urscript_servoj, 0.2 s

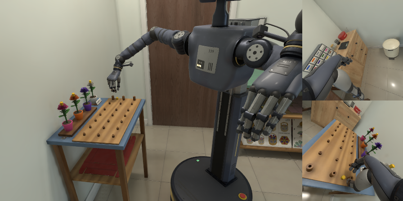R joints 57 101 -92 82 151 -44 -88, 357 -600 85, 4 2 -100, 83 55 4, 25, tips 15 26 124, 24 67 125, 6 67 125, -10 40 66, -22 39 59. L joints 18 74 23 117 78 -100 20, 423 440 360, 0 0 -100, -100 0 0, 96, tips 15 12 123, 21 -106 124, 4 -106 125, -13 -107 122, -28 -104 102. Torso joints 674. Base. Camera 803 624 588, -46 -78 -43, -85 53 -5
servoj([1.0015, 1.7605, -1.5970, 1.4267, 2.6325, -0.7760, -1.5373]) # right
rq_move(187) # right
set_thumb([0.015, 0.026, 0.124]) # right
set_index([0.024, 0.067, 0.125]) # right
set_middle([0.006, 0.067, 0.125]) # right
set_ring([-0.010, 0.040, 0.066]) # right
set_little([-0.022, 0.039, 0.059]) # right
servoj([0.3089, 1.2880, 0.4069, 2.0493, 1.3584, -1.7419, 0.3573]) # left
rq_move(0) # left
set_thumb([0.015, 0.012, 0.123]) # left
set_index([0.021, -0.106, 0.124]) # left
set_middle([0.004, -0.106, 0.125]) # left
set_ring([-0.013, -0.107, 0.122]) # left
set_little([-0.028, -0.104, 0.102]) # left
set_torso([0.674])
set_base([0.000, 0.000, 0.0000])

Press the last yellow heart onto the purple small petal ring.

servoj([0.9986, 1.7598, -1.5948, 1.4290, 2.6278, -0.7741, -1.5318]) # right
rq_move(188) # right
set_ring([-0.010, 0.040, 0.065]) # right
set_little([-0.021, 0.039, 0.060]) # right
servoj([0.3093, 1.2889, 0.4060, 2.0496, 1.3585, -1.7414, 0.3578]) # left
set_base([0.000, 0.000, 0.0001])
